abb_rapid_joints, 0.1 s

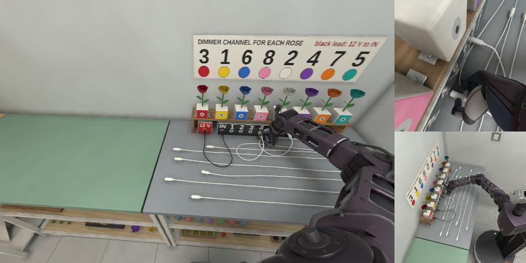R joints 28 74 -36 77 70 -61 132, 485 -516 22, 66 33 -67, -33 -68 -66, 2, tips 15 28 90, 17 48 92, 5 37 53, -9 36 47, -18 35 42. Torso joints 636. Base. Camera 126 -36 542, 67 -29 -68, -39 -92 0
MoveAbsJ [28.3,74.4,-35.7,77.4,69.5,-61.1,132.4], vmax, fine, tool0;
g_MoveTo 1.7;
Set_thumb [14.8,28.2,90.1];
Set_index [16.7,47.6,91.6];
Set_middle [5.2,37.4,52.6];
Set_ring [-8.6,36.0,46.9];
Set_little [-18.4,35.4,42.4];
Set_torso [635.8];
Set_base [0.0,0.0,0.0];

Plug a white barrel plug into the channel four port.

MoveAbsJ [28.6,74.1,-35.7,77.2,69.2,-61.3,132.3], vmax, fine, tool0;
g_MoveTo 0.0;
Set_thumb [18.8,50.2,76.1];
Set_index [20.7,26.6,74.6];
Set_middle [5.2,37.2,52.9];
Set_ring [-8.7,36.2,46.9];
Set_little [-18.4,34.4,43.4];
Set_base [0.2,-0.1,0.0];
